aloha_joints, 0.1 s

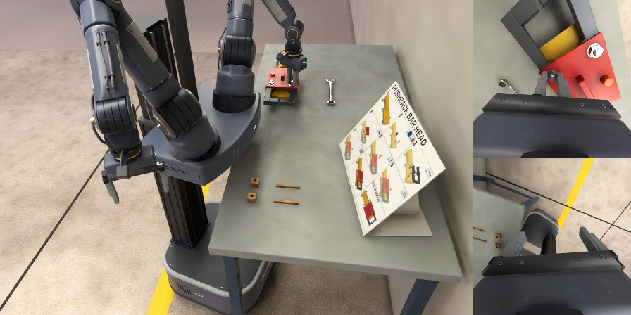R joints 26 -27 -35 126 -29 61 0, 97 -450 1075, 0 0 -100, -76 -65 0, 110. L joints 114 26 60 128 -63 36 -122, 183 458 908, 0 0 -100, -92 40 0, 18. Torso joints 591. Base. Camera 613 -903 1712, -36 67 -65, 90 42 -7
[1.992, 0.447, 1.048, 2.237, -1.093, 0.634, -2.128, 0.16, 0.453, -0.474, -0.617, 2.199, -0.502, 1.069, -0.005, 1.00, 0.591, 0.000, 0.000, 0.000]

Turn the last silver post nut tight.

[1.993, 0.449, 1.048, 2.236, -1.095, 0.635, -2.135, 0.46, 0.453, -0.475, -0.617, 2.199, -0.502, 1.069, -0.005, 1.00, 0.591, 0.000, 0.000, 0.000]
